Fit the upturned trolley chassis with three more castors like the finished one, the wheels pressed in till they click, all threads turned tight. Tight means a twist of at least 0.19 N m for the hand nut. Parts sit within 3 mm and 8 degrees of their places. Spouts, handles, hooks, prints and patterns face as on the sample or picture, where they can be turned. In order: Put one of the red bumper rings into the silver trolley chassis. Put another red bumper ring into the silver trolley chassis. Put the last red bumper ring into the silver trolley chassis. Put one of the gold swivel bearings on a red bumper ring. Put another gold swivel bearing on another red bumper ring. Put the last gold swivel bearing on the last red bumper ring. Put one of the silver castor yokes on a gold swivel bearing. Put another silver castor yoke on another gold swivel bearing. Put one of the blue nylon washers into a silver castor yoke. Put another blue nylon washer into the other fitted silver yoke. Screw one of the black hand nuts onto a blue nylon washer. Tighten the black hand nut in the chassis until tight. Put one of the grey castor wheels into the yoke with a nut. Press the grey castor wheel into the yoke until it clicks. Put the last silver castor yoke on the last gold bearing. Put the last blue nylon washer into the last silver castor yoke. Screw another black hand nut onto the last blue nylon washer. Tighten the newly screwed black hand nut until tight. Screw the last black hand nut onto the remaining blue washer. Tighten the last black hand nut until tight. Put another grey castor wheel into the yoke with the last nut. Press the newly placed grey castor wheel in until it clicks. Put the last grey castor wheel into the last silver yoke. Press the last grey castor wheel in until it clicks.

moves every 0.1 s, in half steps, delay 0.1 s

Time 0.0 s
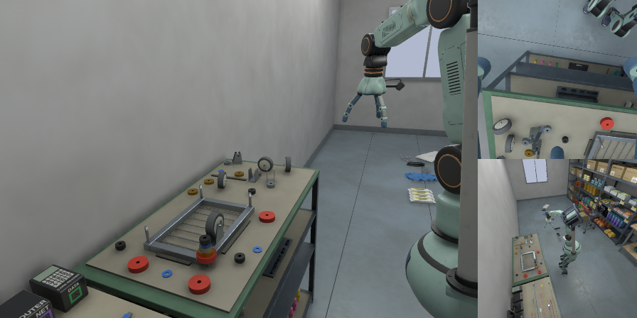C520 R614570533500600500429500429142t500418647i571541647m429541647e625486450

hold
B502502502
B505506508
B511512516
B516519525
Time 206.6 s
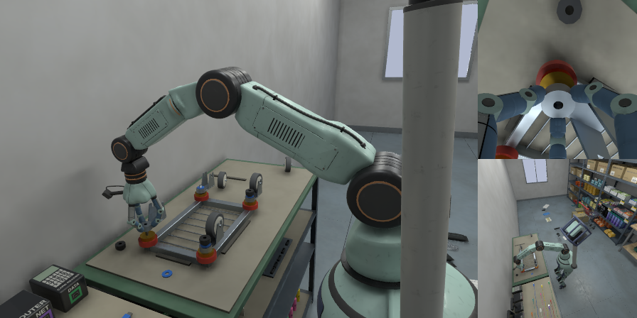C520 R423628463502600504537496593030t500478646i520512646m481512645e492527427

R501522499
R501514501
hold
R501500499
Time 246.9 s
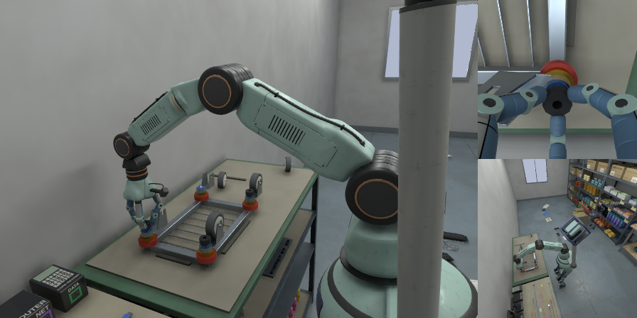C520 R423626463500600500414500450026t500479646i518510646m482511646e493525429

R501500501500612500500
R501500501500612500500
R500500500500610500500
R500500500500612500500
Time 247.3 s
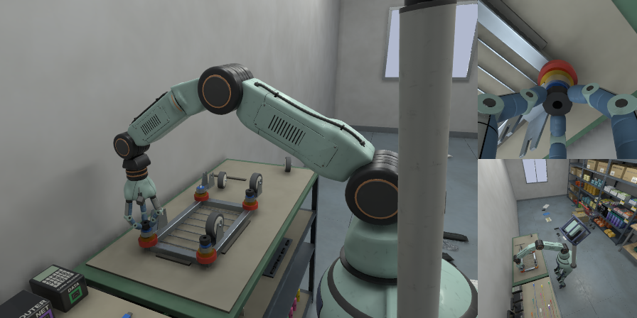C520 R423626463500600500405500530026t500479646i519510646m482511646e493525429

R500498500500612500500i484494493m513489494
R500500500500612500500
R501500501500610500500
R501500501500610500500
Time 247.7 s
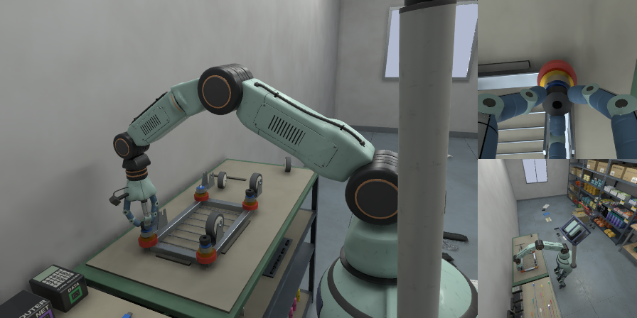C520 R423626463500600500458500591026t500479646i518510646m482511646e493525429

R500500500500610500500
R500500500500612500500
R500500500500612500500
R500500500500612500500
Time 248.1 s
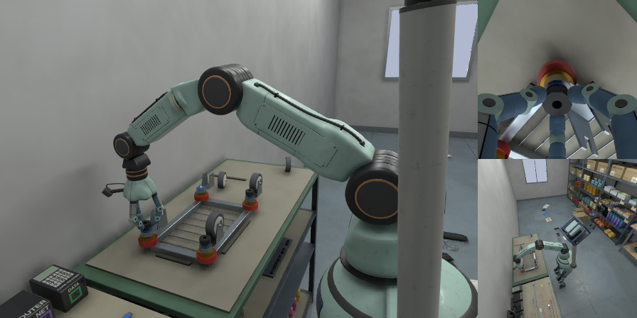C520 R423626463500600500538500592026t500479646i518510646m482511646e493525429

R500500500500610500500
R500500500500610500500
R500500500500612500500
R500500500500612500500
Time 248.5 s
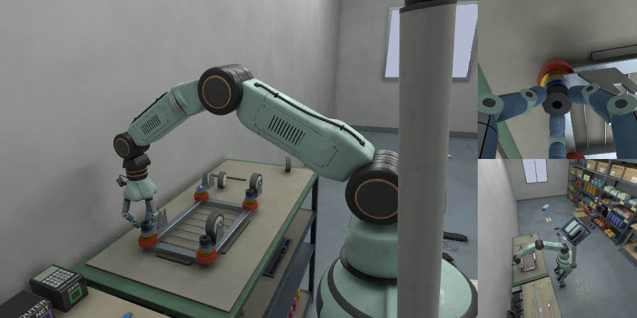C520 R423626463500600500594500535026t500479646i518510646m482511646e493525429

R500500500501604499500
R500500500501566499500
R500500500500524500500
hold
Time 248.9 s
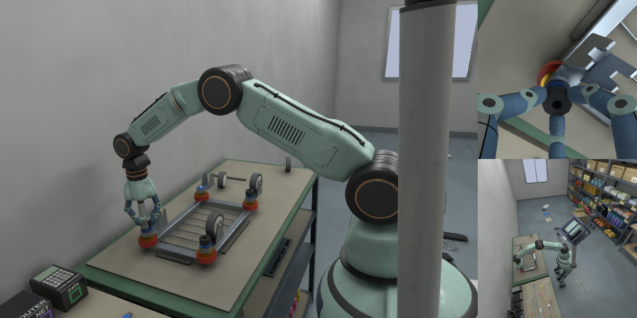C520 R423626463500600500597500475026t500479646i518510646m481511647e493525429

hold
R500498500t500505498i492497497m507495497
R500496500500498500500t500501500i499500500m501500500
R500492500500488500500t500498500i502501500m498501500
R500490500501472501500t500497500i503502500m497502500
